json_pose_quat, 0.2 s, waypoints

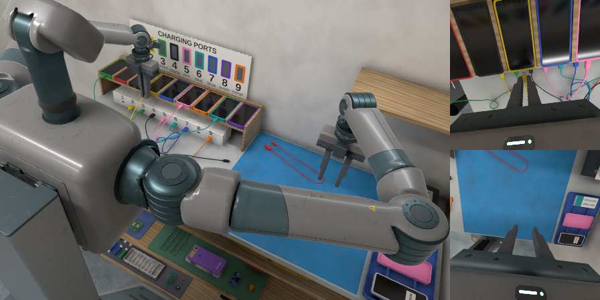R 499 -489 1098, 0 0 -100, -1 -100 0, 40. L 683 333 981, 0 0 -100, -1 -100 0, 11. Base. Camera -280 -501 1839, 66 31 -68, 47 -88 6
{"right": {"position": [0.499, -0.489, 1.098], "rotation": [0.002, 1.000, -0.003, -0.001], "gripper": 0.040}, "left": {"position": [0.683, 0.333, 0.981], "rotation": [0.001, 1.000, -0.003, -0.001], "gripper": 0.011}, "base": [0.000, 0.000, 0.000]}

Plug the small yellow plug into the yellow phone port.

{"right": {"rotation": [0.001, 1.000, -0.004, 0.000]}, "left": {"position": [0.688, 0.334, 0.981], "rotation": [0.001, 1.000, -0.004, -0.002], "gripper": 0.006}}
